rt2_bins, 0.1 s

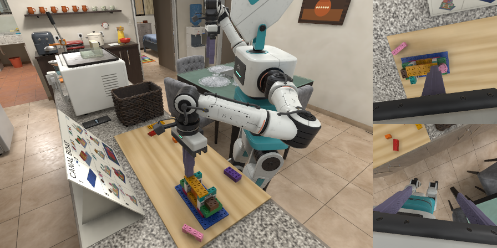R 275 -131 333, 0 0 -100, 0 -100 0, 128. L 413 503 121, 0 0 -100, 50 -87 0, 0. Base. Camera 416 982 601, 0 -85 -52, -100 2 -3

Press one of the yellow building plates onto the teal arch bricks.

0 128 128 128 128 128 128 0 128 128 125 128 128 128 255 128 128 128
